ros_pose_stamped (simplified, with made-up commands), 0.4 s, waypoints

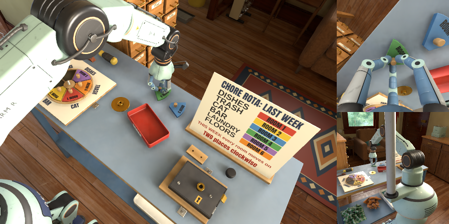R 622 5 27, 0 1 -100, -94 -33 0, 11, tips 0 -12 147, 13 7 147, -11 7 148. Base. Camera 143 -343 724, 48 29 -83, 62 -78 8
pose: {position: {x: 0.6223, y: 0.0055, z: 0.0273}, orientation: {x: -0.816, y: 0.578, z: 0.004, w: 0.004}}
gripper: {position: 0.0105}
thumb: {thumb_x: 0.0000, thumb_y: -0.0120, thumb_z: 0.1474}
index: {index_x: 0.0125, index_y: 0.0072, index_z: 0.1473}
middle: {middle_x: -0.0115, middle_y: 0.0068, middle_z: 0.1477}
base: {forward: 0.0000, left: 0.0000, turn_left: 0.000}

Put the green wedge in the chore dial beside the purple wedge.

pose: {position: {x: 0.6114, y: 0.0231, z: 0.0572}, orientation: {x: -0.858, y: 0.514, z: 0.004, w: 0.004}}
gripper: {position: 0.0000}
thumb: {thumb_x: 0.0000, thumb_y: -0.0010, thumb_z: 0.1407}
index: {index_x: -0.0015, index_y: -0.0011, index_z: 0.1386}
middle: {middle_x: 0.0029, middle_y: -0.0014, middle_z: 0.1381}
